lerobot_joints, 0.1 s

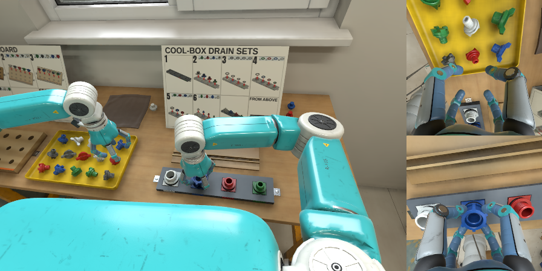R joints 75 31 -67 120 -103 99 66, 334 -60 45, 2 -1 -100, -83 -56 -1, 38, tips 0 -26 122, 26 0 122, 0 26 122, -25 0 122. L joints 79 63 -68 120 -89 89 105, 401 215 86, -1 0 -100, 86 52 0, 56, tips 0 35 123, 35 0 123, 0 -35 123, -35 0 123. Torso joints 331. Base. Camera 33 -142 630, 62 11 -78, 8 -99 -8
{"right_j1.pos": 74.7, "right_j2.pos": 30.8, "right_j3.pos": -66.6, "right_j4.pos": 119.5, "right_j5.pos": -102.8, "right_j6.pos": 98.9, "right_j7.pos": 66.4, "right_grip.pos": 30, "right_thumb_x.pos": 0.0, "right_thumb_y.pos": -25.7, "right_thumb_z.pos": 121.7, "right_index_x.pos": 26.1, "right_index_y.pos": 0.0, "right_index_z.pos": 122.2, "right_middle_x.pos": 0.0, "right_middle_y.pos": 26.0, "right_middle_z.pos": 122.1, "right_ring_x.pos": -25.3, "right_ring_y.pos": 0.0, "right_ring_z.pos": 121.8, "left_j1.pos": 78.5, "left_j2.pos": 62.7, "left_j3.pos": -67.8, "left_j4.pos": 120.2, "left_j5.pos": -89.1, "left_j6.pos": 88.6, "left_j7.pos": 104.9, "left_grip.pos": 45, "left_thumb_x.pos": 0.0, "left_thumb_y.pos": 35.0, "left_thumb_z.pos": 122.7, "left_index_x.pos": 34.6, "left_index_y.pos": 0.0, "left_index_z.pos": 122.6, "left_middle_x.pos": 0.0, "left_middle_y.pos": -34.9, "left_middle_z.pos": 122.9, "left_ring_x.pos": -35.3, "left_ring_y.pos": 0.0, "left_ring_z.pos": 122.6, "t1.pos": 330.8, "forward.pos": 0.0, "left.pos": 0.0, "turn_left.pos": 0.0}

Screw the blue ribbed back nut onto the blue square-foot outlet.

{"right_j1.pos": 75.3, "right_j2.pos": 30.9, "right_j3.pos": -67.6, "right_j4.pos": 119.5, "right_j5.pos": -102.8, "right_j6.pos": 98.1, "right_j7.pos": 95.2, "right_grip.pos": 19, "right_thumb_x.pos": 0.0, "right_thumb_y.pos": -15.7, "right_thumb_z.pos": 118.7, "right_index_x.pos": 7.6, "right_index_y.pos": 0.0, "right_index_z.pos": 114.3, "right_middle_x.pos": 2.0, "right_middle_y.pos": 8.0, "right_middle_z.pos": 115.0, "right_ring_x.pos": -6.5, "right_ring_y.pos": 0.0, "right_ring_z.pos": 113.9, "left_j1.pos": 78.5, "left_j2.pos": 62.6, "left_j3.pos": -67.8, "left_j4.pos": 120.2, "left_j5.pos": -89.1, "left_j6.pos": 88.6, "left_j7.pos": 104.9, "left_grip.pos": 45, "left_thumb_x.pos": 0.0, "left_thumb_y.pos": 35.1, "left_thumb_z.pos": 122.7, "left_index_x.pos": 34.7, "left_index_y.pos": 0.0, "left_index_z.pos": 122.6, "left_middle_x.pos": 0.0, "left_middle_y.pos": -35.0, "left_middle_z.pos": 122.9, "left_ring_x.pos": -35.5, "left_ring_y.pos": 0.0, "left_ring_z.pos": 122.6, "t1.pos": 331.3, "forward.pos": 0.0, "left.pos": 0.0, "turn_left.pos": 0.0}
